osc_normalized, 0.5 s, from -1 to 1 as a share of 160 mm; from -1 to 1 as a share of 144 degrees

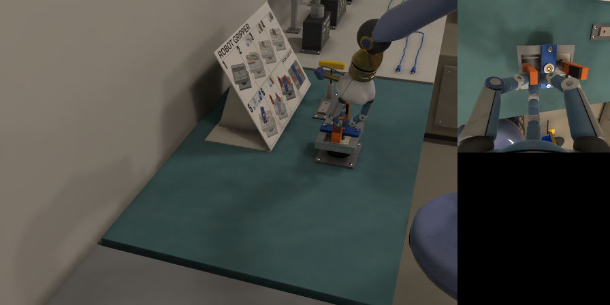R 425 -159 122, 23 -18 -96, -51 -86 4, 7, tips 0 -16 145, 13 8 145, -3 2 145. Camera 235 1071 817, 32 -78 -54, -94 -35 -4

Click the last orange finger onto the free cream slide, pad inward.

[0.000, 0.000, 0.002, 0.000, 0.000, 0.000, 0.72, 0.003, -0.103, 0.029, 0.089, 0.066, 0.032, -0.089, 0.057, 0.026]
